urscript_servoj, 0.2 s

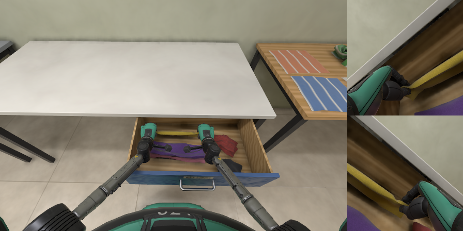R joints 4 9 -24 72 -60 -19 78, 519 -142 669, 45 0 -89, 89 0 45, 0, tips 15 36 125, 21 50 126, 5 51 127, -13 47 122, -28 49 110. L joints 11 12 -37 68 -61 -27 89, 526 107 669, 45 0 -89, -89 0 -45, 0, tips 16 -40 125, 22 -54 127, 3 -50 125, -13 -47 121, -28 -49 109. Torso joints 310. Base. Head 0 49. Camera 104 0 1359, 61 0 -79, 0 -100 0
servoj([0.0778, 0.1592, -0.4116, 1.2489, -1.0531, -0.3388, 1.3645]) # right
rq_move(255) # right
set_thumb([0.015, 0.036, 0.125]) # right
set_index([0.021, 0.050, 0.126]) # right
set_middle([0.005, 0.051, 0.127]) # right
set_ring([-0.013, 0.047, 0.122]) # right
set_little([-0.028, 0.049, 0.110]) # right
servoj([0.1895, 0.2042, -0.6376, 1.1843, -1.0684, -0.4784, 1.5514]) # left
rq_move(255) # left
set_thumb([0.016, -0.040, 0.125]) # left
set_index([0.022, -0.054, 0.127]) # left
set_middle([0.003, -0.050, 0.125]) # left
set_ring([-0.013, -0.047, 0.121]) # left
set_little([-0.028, -0.049, 0.109]) # left
set_torso([0.310])
set_base([0.000, 0.000, 0.0000])
set_head([0.0010, 0.8499])

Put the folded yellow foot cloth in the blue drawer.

servoj([0.0909, 0.1757, -0.4388, 1.2412, -0.9679, -0.3599, 1.3145]) # right
set_thumb([0.020, 0.077, 0.103]) # right
set_index([0.018, 0.027, 0.114]) # right
set_middle([0.006, 0.037, 0.119]) # right
servoj([0.1898, 0.2041, -0.6414, 1.1780, -1.0117, -0.4795, 1.5059]) # left
set_thumb([0.020, -0.082, 0.102]) # left
set_index([0.018, -0.027, 0.114]) # left
set_middle([0.005, -0.039, 0.119]) # left
